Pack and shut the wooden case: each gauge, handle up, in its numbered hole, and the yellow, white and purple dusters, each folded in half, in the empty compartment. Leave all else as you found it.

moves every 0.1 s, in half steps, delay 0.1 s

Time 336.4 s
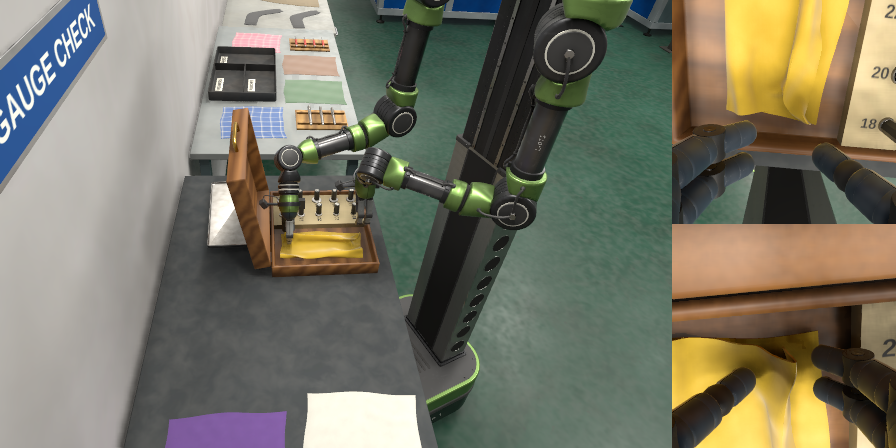C541 R481743515500600500488500599036t500473645i512526646m488526646e555666565 L533721515500600501488499599037t500527646i512474646m488474647e617666469

Ri500495500
Rt500505500i500495500m500495500
Rt500504500i500495500m500495500
Rt500504500i500495500
Rt500504500i500495500m500495500
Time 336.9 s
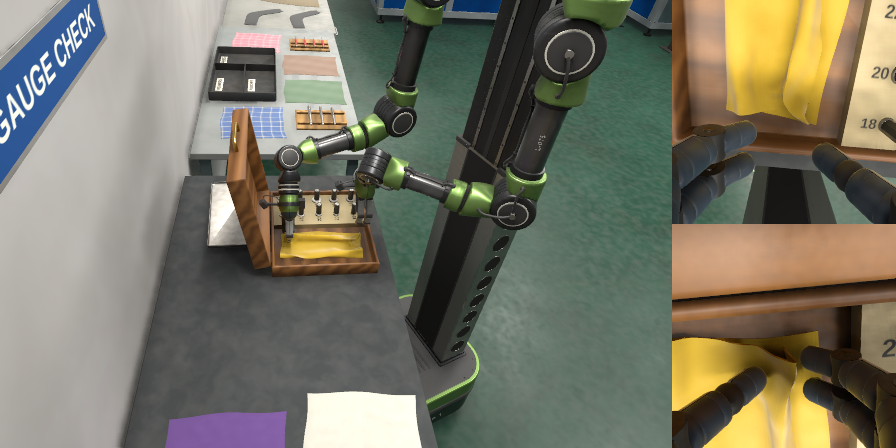C541 R481743515500600500488500599020t500481645i512517647m488518646e555666565 L533721515500600501488499599037t500527646i512474646m488474647e617666469

Rt500504500i500495500m500495500
Rt500504500i500495500m500495500
Rt500504500i500495500m500495500
Rt500504500i500495500m500495500
Rt500504500i500495500m500495500
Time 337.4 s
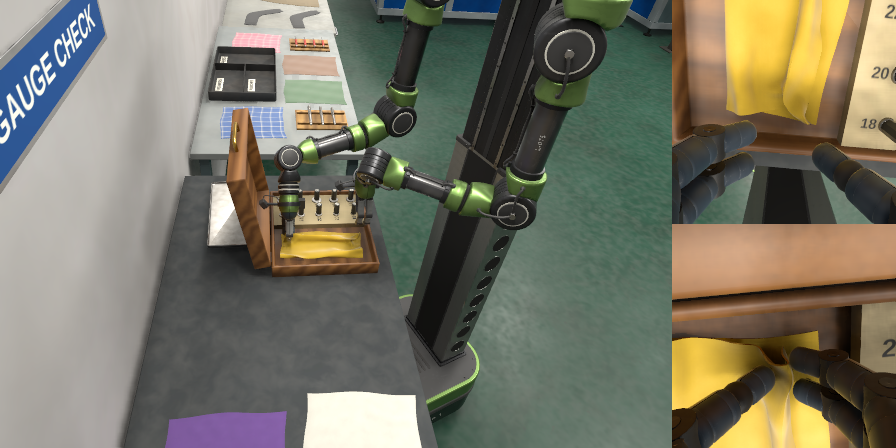C541 R481743515500600500488500599007t500487645i512511647m488511647e555666565 L533721515500600501488499599037t500527646i512474646m488474647e617666469

Rt500504500i500495500m500495500
Rt500504500i500495500m500495500
Rt500505500i500495500m500495500
Rt500505500i500495500m500495500
Rt500505500i500494500m500494500
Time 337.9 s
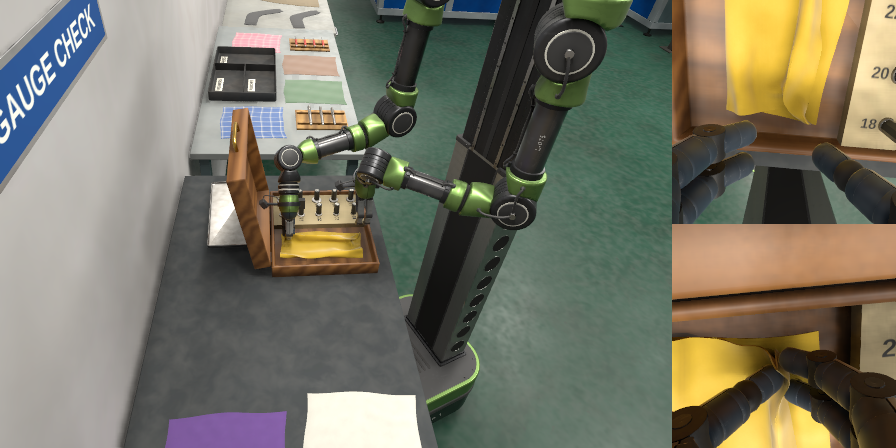C541 R481743515500600500488500599000t500491646i512505647m488506647e555666565 L533721515500600501488499599037t500527646i512474646m488474647e617666469

Rt500506499
Rt500506498i500494498m500495498
Rt500511495i500491496m500491496
Rt500514493i500488494m500489494
hold
Rm500489495
hold
R501498502
R500498506
R499498508
R496500514
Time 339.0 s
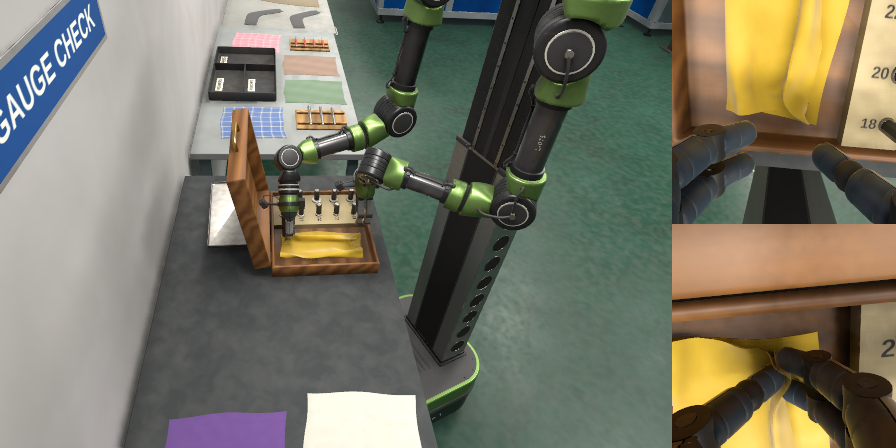C541 R480743515500600500488500599000t500492647i512504648m488505648e555666565 L533721515500600501488499599037t500527646i512474646m488474647e617666469

R495500518
R494498521
R495498518
R498498515
R499498511
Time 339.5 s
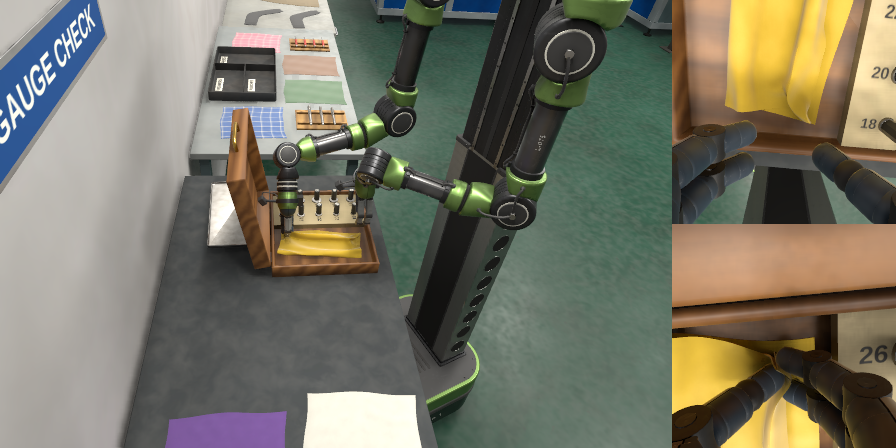C541 R479743519500600500488500599000t500492647i512504648m488505648e555666566 L533721515500600501488499599037t500527646i512474646m488474647e617666469

hold
hold
R501500502
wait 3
Rt500511495i500492496m500491496 Lt500498500i500501500m500502500
Rt500500497i500503498m500502498 Lt500493498i500505499m500506499
Rt500489499i500515499m500514499 Lt500497499i500502500m500502499
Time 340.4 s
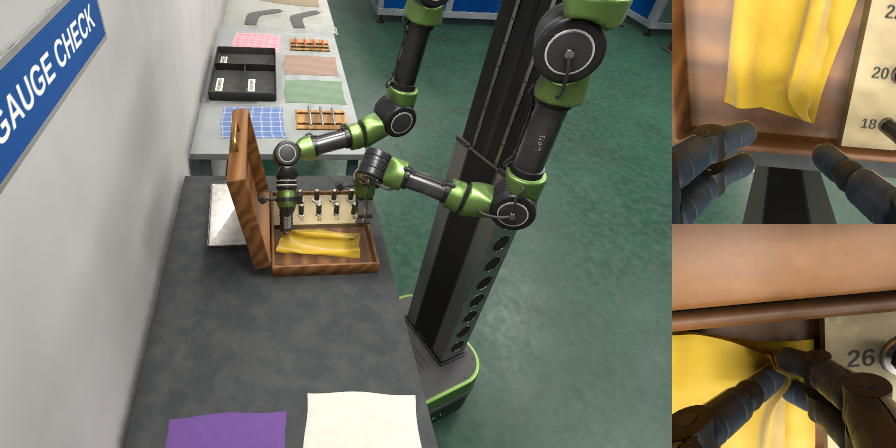C541 R479743520500600500488500599000t500492646i512504648m488505648e555666566 L533721515500600501488499599035t500526646i512474646m488474647e617666469

Rt500484499i500516499m500517499 Lt500492498i500506499m500506499
Rt500485501i500517500m500517500 Lt500500501i500500501m500501500
Rt500492500i500510500m500509500 Lt500496499i500503499m500504499
Rm500506500 Lt500504502i500499501m500498501
Ri500505501m500505501 Lt500503501
